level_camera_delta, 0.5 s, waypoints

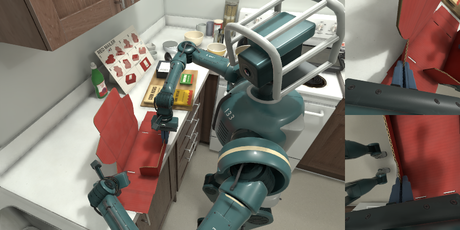R -54 734 611, -4 98 -18, -98 0 18, 2. L -232 732 428, -4 73 68, 95 -19 26, 3. Base. Camera 788, -2 69 73, 100 3 0

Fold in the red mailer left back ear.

R500506500500501500498 L513495510489462492503
